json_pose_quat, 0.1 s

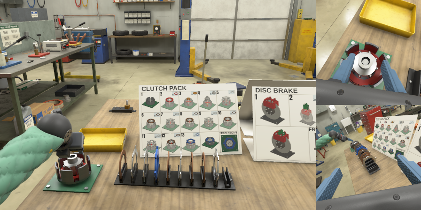R 702 -168 1122, 39 89 -22, 90 -42 -13, 110. L 817 672 920, 70 9 -71, 9 -100 -3, 52. Base. Camera 61 390 1359, 94 -2 -35, -2 -100 -1
{"right": {"position": [0.702, -0.168, 1.122], "rotation": [0.377, -0.682, -0.382, -0.497], "gripper": 0.110}, "left": {"position": [0.817, 0.672, 0.920], "rotation": [0.032, -0.925, -0.034, -0.377], "gripper": 0.052}, "base": [0.000, 0.000, 0.000]}

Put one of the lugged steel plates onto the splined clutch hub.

{"left": {"position": [0.803, 0.651, 0.951], "rotation": [0.055, -0.931, 0.036, -0.360]}}
